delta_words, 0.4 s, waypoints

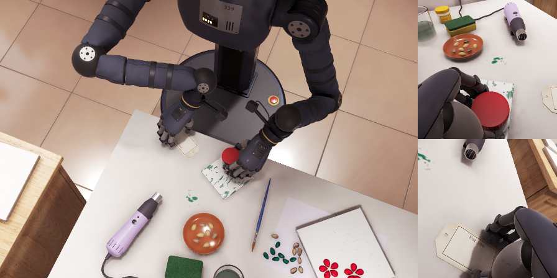R -62 1402 621, 0 100 0, -77 0 -64, 44, tips 15 16 125, 21 75 126, 4 76 126, -12 73 122, -28 74 109. L 92 1379 542, -47 86 19, 37 0 93, 46, tips 15 -16 125, 21 -76 126, 4 -77 126, -12 -72 122, -28 -73 109. Camera 2167, 2 92 40, 100 -2 0

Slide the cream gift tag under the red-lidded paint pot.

R down 4 tipaway 0 close 16t501511498i500492498m500495499r500495500l500495500 L near 1 close 18t501488497i500508499m500506499r500503500l500502500
